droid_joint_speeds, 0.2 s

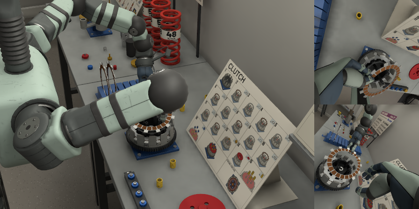R joints 120 20 54 114 18 9 -47, 453 51 193, -2 19 -98, 63 77 13, 30, tips 13 18 104, 20 60 105, 5 61 105, -8 34 56. L joints 108 53 50 87 48 -48 26, 458 226 140, -26 -94 -24, -7 -23 97, 0, tips 13 -34 105, 20 -43 106, 6 -44 104, -8 -36 47. Torso joints 699. Base. Camera 52 -1069 1054, 26 78 -57, 95 -32 -1

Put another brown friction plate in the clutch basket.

[0.00, 0.00, 0.00, 0.00, 0.00, 0.00, 0.00, 0.63, 0.000, 0.000, 0.000, 0.000, 0.000, 0.000, 0.000, 0.000, 0.000, 0.000, 0.000, 0.000, -0.25, -0.01, 0.01, -0.11, -0.22, 0.03, -0.01, 1.00, 0.000, 0.000, 0.000, 0.000, 0.000, 0.000, 0.000, 0.000, 0.000, 0.000, 0.000, 0.000, 0.000, 0.000, 0.000, 0.00]
